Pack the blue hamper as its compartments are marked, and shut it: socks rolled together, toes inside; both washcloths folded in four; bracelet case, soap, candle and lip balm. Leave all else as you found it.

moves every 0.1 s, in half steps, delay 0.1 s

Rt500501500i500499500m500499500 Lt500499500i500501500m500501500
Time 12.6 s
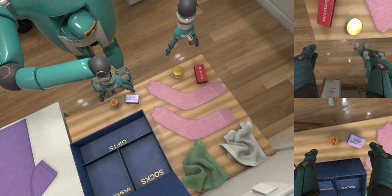C567 R448684331500600500594500533126t500425646i512574647m488574647e374623324 L525679387500600501406500466126t500575645i512426647m488426647e529583451

R503500501500496500500t500509500i500491500m500491500 L503500497500496500500t500498501
R507500501500490500500t500512500i500488500m500488500 L509500492500490500500t500489504i500508503m500508503
R512500503500484500500t500511500i500489500m500489500 L516500487500482500500t500496500i500504500m500504500
R517500504500478500500t500508499i500490499m500490499 L521500484500474500500t500492502i500507502m500507502
R519500505500472500500t500507500i500489500m500489500 L527502482500468500500t500481503i500516503m500516503
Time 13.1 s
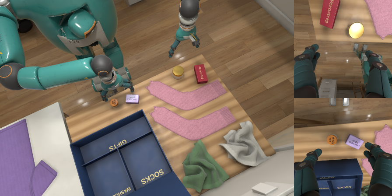C567 R450684332500600500591500542107t500437646i512561647m488561647e376623324 L527679384500600501410500456119t500568647i512432648m488432648e528581448

R519500505500470500500t500506500i500489500m500489500 L526502480500468500500t500499500i500501500m500501500
R517502504500472500500t500506500i500488500m500488500 L524502481500470500500t500489501i500509501m500509501
R515502504500472500500t500507500i500489500m500489500 L523502482499470498500t500513496i500491497m500491497
R514502503500472500500t500508500i500496500m500496500 L523504482499468498500
R514502503500472500500t500508500i500495500m500495500 L521506484500468500500
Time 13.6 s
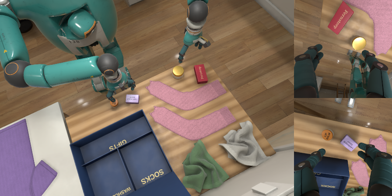C567 R455684333500600500576500565081t500447646i512545647m488545647e380623326 L534680379500600501427500432108t500562648i512437649m488437649e526578440

R514502503500472500500t500509500 L521506484498468501500
R514502503499472498500t500500499 L521506484498470501500t500501499
R512502503499472498500t500511499i500488499m500488499 L520506485500470500500
R510504502500472500500t500502500i500499500m500499500 L518508486500468500500
R510504502500474500500t500501500i500501500m500501500 L518510486499468498500
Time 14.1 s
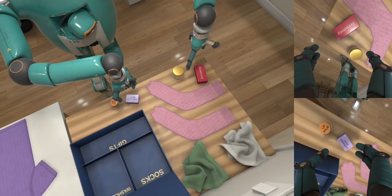C567 R458685334500600500556500583063t500457645i512537646m488537646e384623328 L540681375499600500451500413121t500570646i512431647m488431647e525577433

R508504503500474500500t500499500 L518510486499470498500
R507504501500472500500 L518510486500470500500
R507506501500472500500 L516512487500468500500
R505506502500472500500 L517514488500468500500
R504506500500472500500e505496502 L515514489500470500500
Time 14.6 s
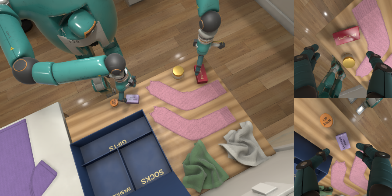C567 R461686334500600500532500595066t500458645i512540647m488540647e386624330 L544685371500600500480500402121t500570645i512431647m488431647e524579426

R503508501500472500500 L515516489500470500500
R503508501500472500500 L514516487499468498500
R502522499500478500500 L512524488499472498500
R500540500500486500500 L513538490500480500500
R500548500500492500500 L512546493500488500500
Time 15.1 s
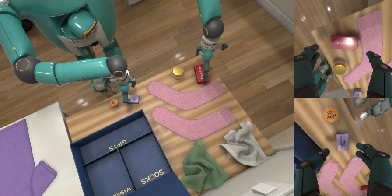C567 R461691334500600500509500600066t500458645i512541647m488541647e387624330 L548690368500600500507500400121t500570645i512431647m488431647e523582419

R500542500 L508544494
R500526500 L503528497
R500512500 L502512499
hold
hold
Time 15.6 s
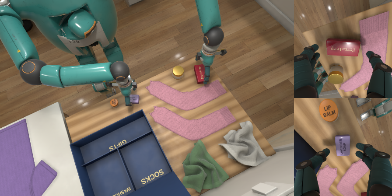C567 R461698334500600500506500600066t500458645i512541647m488541647e388629332 L550698367500600500511500401121t500570645i512431647m488431647e523588414

hold
R500506500 L500506500
R500512500 L500512500
R498520501 L500520500
R498524501 L501524497
R499526498 L502522499
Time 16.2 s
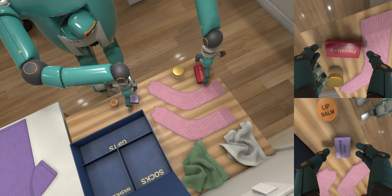C567 R461702334500600500506500600066t500458645i512541647m488541647e388631332 L550702367500600500511500401121t500570645i512431647m488431647e523590413

R499524498 L500518500
R500514500 L500510500
hold
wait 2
Rt500504500i500496500m500496500 Lt500495500i500503500m500503500
Rt500512500i500488500m500488500 L498502501498498501500t500487500i500511500m500511500
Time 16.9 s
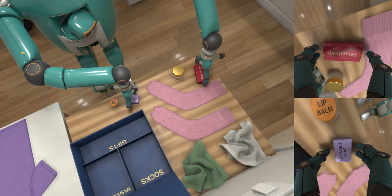C567 R461706334500600500506500600066t500458645i512541647m488541647e388634333 L550705366500600500510500401121t500570645i512431647m488431647e523593411

Rt500512500i500488500m500488500
Rt500512500i500488500m500488500 L500500500500500500500t500491500i500510500m500510500
Rt500512500i500488500m500488500 Lt500495500i500510500m500510500
Rt500502500i500498500m500498500 Lt500500501i500499500m500499500
Rt500506498i500495498m500495498 Lt500501501i500501500m500501500
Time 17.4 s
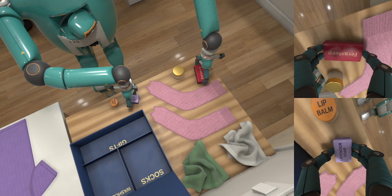C567 R461706334500600500506500600040t500471646i512528647m488528647e388634333 L550705367500600500511500401097t500558645i512444647m488444647e523593411

Rt500511496i500492497m500492497 Lt500494502i500504501m500504501
Rt500513496i500490497m500491497 Lt500491502i500510501m500510501
Rt500514496i500489497m500490497
Lt500488500i500513500m500513500
Li500511500
Rm500490498 Lt500487500i500511500m500511500
Lt500486500
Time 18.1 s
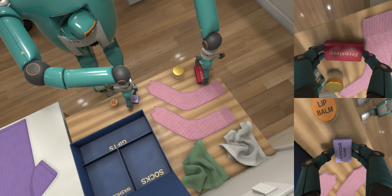C567 R461706334500600500506500600039t500471645i512527646m488527646e388634333 L550705367500600500511500401094t500558646i512447647m488447647e523593411

R500496500 Lt500489501i500507500m500507500
R500482500 Lt500497500i500502500m500503500
R500462500 Lt500501500i500499500m500499500
R500438500500502500500e495460489 Lt500503500i500498500m500498500
R498424501500506500500e494452487 Lt500503500i500497500m500497500
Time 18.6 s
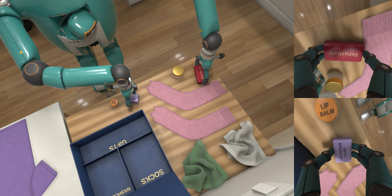C567 R461702334500600500506500600039t500471645i512527646m488527646e387631332 L550705366500600500511500401096t500559646i512446647m488446647e523593411

R495426498500516500500e490458487 Lt500504500i500496500m500496500
R488436498500526500500 Li500495500m500495500
R481442495500532500500 Lt500501500i500495500m500495500
R473446492500532500500
R467452490503532501500
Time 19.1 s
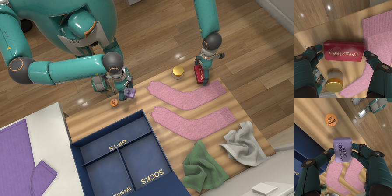C567 R458683334500600499524501597039t500471645i512527646m488527646e384621328 L550705366500600500511500401107t500564646i512440647m488440647e523593411

R465454489503532501500
R462454488500532500500
R462454488500532500500
R462454488501532502500
R464454487501532502500
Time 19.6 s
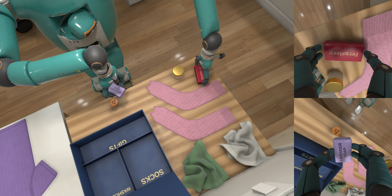C567 R449670331501600500553500585039t500471645i512527646m488527646e374615323 L550705366500600500511500401108t500563646i512438647m488438647e523593411

R465454485500532500500e467470490
R465456485500532500500e466468491
R463456481501532502500
R461458480501532502500
R460456478500532500500
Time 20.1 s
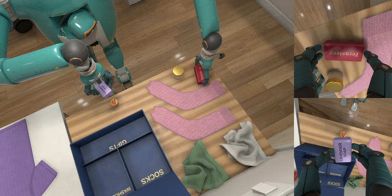C567 R438657326500600500576500565039t500471645i512527646m488527646e365607320 L550705367500600500511500401108t500563646i512438647m488438647e523593411

R460458478500530500500
R468468481500524500500
R477478486501518502500
R488488492501510502500
hold
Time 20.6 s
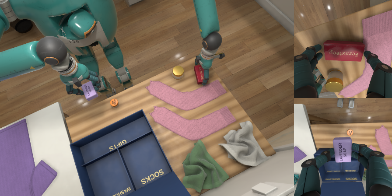C567 R429648321500600500590500544039t500471645i512527646m488527646e356603319 L550705367500600500511500401108t500563646i512438647m488438647e523593411

hold
hold
R500498500 L500498500e507502510
R500496500 Le509502511
Re501508491 L501498502e507498506
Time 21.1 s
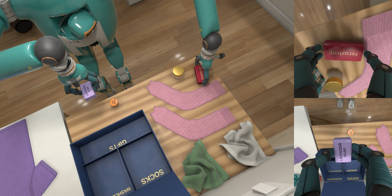C567 R428647321500600500591500542039t500471645i512527646m488527646e356602319 L550705366500600500511500401108t500563646i512438647m488438647e524593412

Re501510487 Le507496506
R500496500e503514486 Le508498509
Re504520485 Le509504511
Re507518486 Le509504516
Re507524486 Le510510518
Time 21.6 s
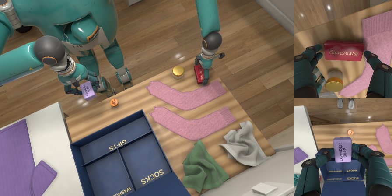C567 R429647321500600500591500543039t500471645i512527646m488527646e356606316 L550704367500600500511500401108t500563646i512438647m488438647e526593414

Re507524486 Le509514520
Re508520488 L499498498e509516520
Re507522491 Le509520520
R500496500e506518493 L499498498e506516519
Re506518493 L501504502e505518517
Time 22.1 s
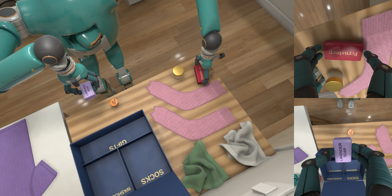C567 R428647321500600500591500542039t500471645i512527646m488527646e359612312 L550704366500600500511499401108t500563646i512438647m488438647e528597419

R500502500e505514496 Le504518515
Re507512497
L498502501
Re502504499 Le502506504
L500502500
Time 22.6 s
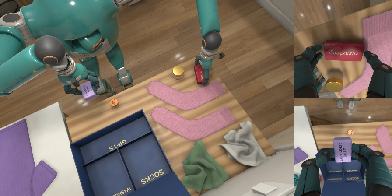C567 R428647321500600500591500542039t500471645i512527646m488527646e360616311 L550705366500600500511500401108t500563646i512438647m488438647e530601423

hold
R502500499
hold
hold
L501510497
L501518497
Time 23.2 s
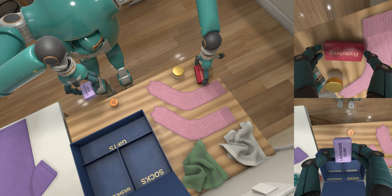C567 R429647321500600500591500542039t500471645i512527646m488527646e360617311 L550705367500600500511500401108t500563646i512438647m488438647e530602423

L501514497
hold
hold
hold
Lt500490500i500507500m500507500
Lt500487500i500511500m500511500
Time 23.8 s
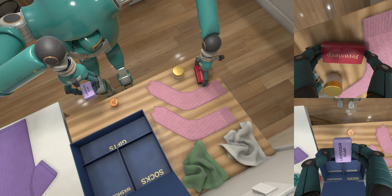C567 R429647321500600500591500542039t500471645i512527646m488527646e360617311 L550707366500600500511500401108t500563646i512438647m488438647e530603421

Lt500488500i500511500m500511500
Lt500501500i500499500m500500501
Lt500496501i500502501m500503501
Lt500490501i500507501m500507501
Lt500487501i500510501m500510501
Lt500486500i500511500m500511500
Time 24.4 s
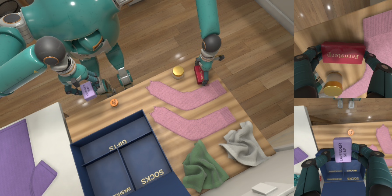C567 R429647321500600500591500542039t500471645i512527646m488527646e360617311 L550707366500600500511500401096t500557646i512444647m488444647e530603421

Li500511500m500511500
Lt500486500
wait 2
L500482500
L500460500
L500438500
L498422501500502500500
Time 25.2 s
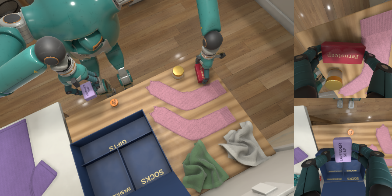C567 R429647321500600500591500542039t500471645i512527646m488527646e360617311 L550701366500600500511500401094t500556646i512445647m488445647e530601424

L496422500500512500500
L492430501502524499500
L483436501502530499500
L476440500500532500500
L466444502501532502500
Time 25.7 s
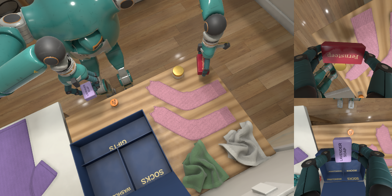C567 R429647321500600500591500542039t500471645i512527646m488527646e360617311 L547681366501600499492499400094t500556646i512445647m488445647e529598434

L459448500503532501500
L452454499502532499500e487480510
L450460500500532500500e487482510
L454472500500526500500e491488508
L465482500500518500500
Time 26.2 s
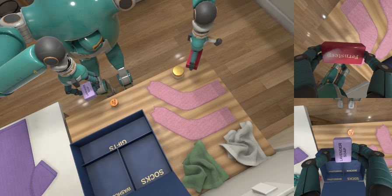C567 R428647321500600500591500542039t500471645i512527646m488527646e360617311 L535669366500600500463500407094t500556646i512445647m488445647e527594438

L483492501
L496498500501502502500
hold
hold
B501500500
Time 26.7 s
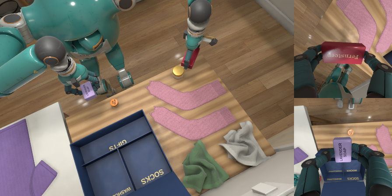C567 R429647321500600500591500542039t500471645i512527646m488527646e360617311 L532667366500600500458500409094t500556646i512445647m488445647e526593439

B509500500
B523500500
B539500499
B549500499
B552500499
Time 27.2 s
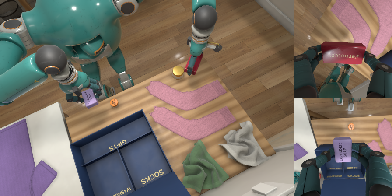C567 R432647310500600500591500542039t500471645i512527646m488527646e363617302 L536667355500600500458500409094t500556646i512445647m488445647e529593430

B548500500
B538500500
B524500500
hold
hold
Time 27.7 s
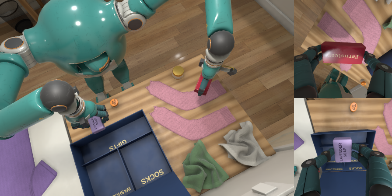C567 R440648289500600500591500542039t500471645i512527646m488527646e371617281 L543668334500600500457500410094t500556646i512445647m488445647e537593408

hold
hold
hold
hold
hold
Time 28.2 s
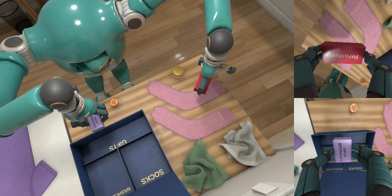C567 R439647290500600500591500542039t500471645i512527646m488527646e371617281 L543667335500600500457500410094t500556646i512445647m488445647e537593409

hold
hold
R492514491e482494499
R479528483e464492498
R468542472e446492497
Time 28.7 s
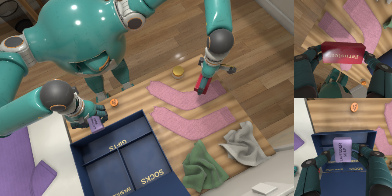C567 R438649289500600500591500542039t500471645i512527646m488527646e369616281 L543667335500600500457500410094t500556646i512445647m488445647e537593408

R460556463e438486503
R457562460e441502499
R457560460e446524497
R457562460e453534496
R457558462e454534498
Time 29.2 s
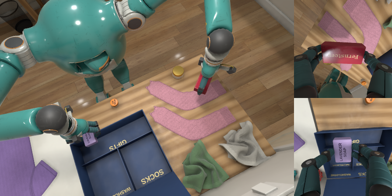C567 R427665279500600500591500542039t500471645i512527646m488527646e355617280 L543667335500600500457500410094t500556646i512445647m488445647e537594408

R465548469e463524501
R476534480
R489516490
hold
hold
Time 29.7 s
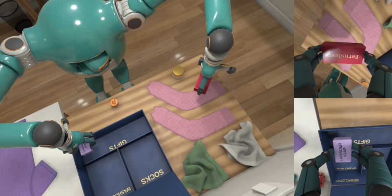C567 R420675273500600500591500542039t500471645i512527646m488527646e346623280 L543667335500600500457500410094t500556646i512445647m488445647e537593408

hold
R500512500
R500528500
R500544500
R500554500
R500560500
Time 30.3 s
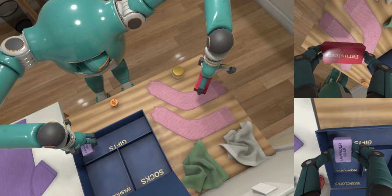C567 R420680273500600500591500542039t500471645i512527646m488527646e346626280 L543667335500600500457500410094t500556646i512445647m488445647e537593408

R500560500t500514496i500490498
R501560502
R499556503
R500546500e496516500
R500532500
